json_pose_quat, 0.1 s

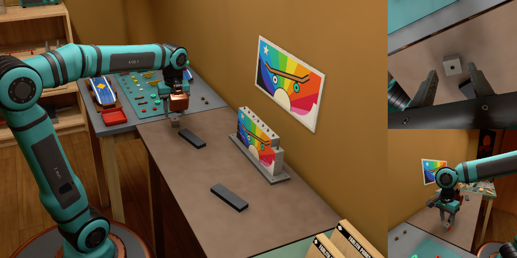R 485 97 56, 0 0 -100, 94 -33 0, 50. Camera -141 -1042 801, 45 72 -53, 85 -53 0
{"arm": {"position": [0.485, 0.097, 0.056], "rotation": [0.001, 0.816, 0.579, 0.000], "gripper": 0.050}}

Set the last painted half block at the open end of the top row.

{"arm": {"position": [0.485, 0.096, 0.034], "rotation": [0.001, 0.818, 0.575, -0.001]}}
